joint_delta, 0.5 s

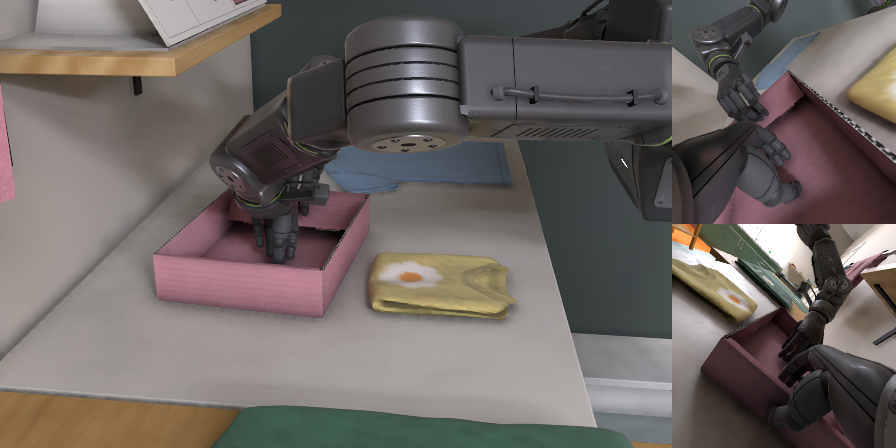R joints 64 47 -68 92 109 -59 -52, 519 -119 40, 2 19 -98, 10 98 19, 32, tips 13 18 104, 18 62 104, 3 65 105, -10 61 101, -23 62 92. L joints 98 26 -120 84 -40 37 119, 525 16 16, 0 -6 -100, -1 100 -6, 28, tips 12 -19 104, 17 -60 105, 4 -60 105, -10 -60 103, -23 -62 91. Torso joints 618. Base. Camera 326 925 429, 13 -92 -37, -99 -14 -1

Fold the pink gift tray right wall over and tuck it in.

R528481471496450475546485t500503500i500498500m500500500r500500500l500500500 L487501505494502498488501t500501501i500500500m500500500r500500500l500500500 T499
